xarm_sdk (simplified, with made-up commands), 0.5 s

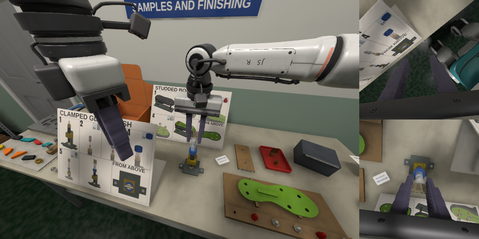R 468 -3 198, 0 0 -100, 12 99 0, 27. L 306 154 322, 0 0 -100, -61 -80 0, 44. Base. Camera 157 11 510, 80 10 -60, 13 -99 0
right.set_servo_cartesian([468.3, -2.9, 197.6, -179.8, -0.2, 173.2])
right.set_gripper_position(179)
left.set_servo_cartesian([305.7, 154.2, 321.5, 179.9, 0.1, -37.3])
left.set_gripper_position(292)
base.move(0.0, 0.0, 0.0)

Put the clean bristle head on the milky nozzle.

right.set_servo_cartesian([468.1, -3.5, 187.8, -179.9, -0.1, 173.2])
right.set_gripper_position(1)
left.set_servo_cartesian([305.4, 154.3, 321.6, 179.9, 0.1, -37.3])
base.move(-0.1, 0.0, 0.0)
